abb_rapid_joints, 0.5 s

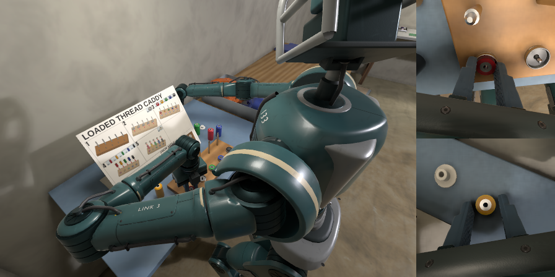R joints 70 15 -75 43 76 -56 -11, 684 -121 18, 36 28 -89, 58 -81 -2, 34. L joints 74 44 -96 131 70 -85 68, 302 131 45, 0 0 -100, -36 -93 0, 24. Torso joints 399. Base. Camera 13 424 656, 44 -60 -67, -81 -59 0
T_ROB_R: MoveAbsJ [69.5,15.4,-74.8,42.9,75.9,-55.9,-11.4], vmax, fine, tool0;
T_ROB_R: g_MoveTo 33.9;
T_ROB_L: MoveAbsJ [74.0,43.5,-96.2,130.8,70.1,-85.0,67.7], vmax, fine, tool0;
T_ROB_L: g_MoveTo 24.4;
Set_torso [399.3];
Set_base [0.0,0.0,0.0];

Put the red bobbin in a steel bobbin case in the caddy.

T_ROB_R: MoveAbsJ [69.6,15.4,-74.8,42.8,75.9,-55.9,-11.5], vmax, fine, tool0;
T_ROB_R: g_MoveTo 17.9;
T_ROB_L: MoveAbsJ [74.0,43.4,-96.1,130.7,70.1,-85.0,67.7], vmax, fine, tool0;
T_ROB_L: g_MoveTo 39.4;
Set_base [-0.2,-0.1,0.0];
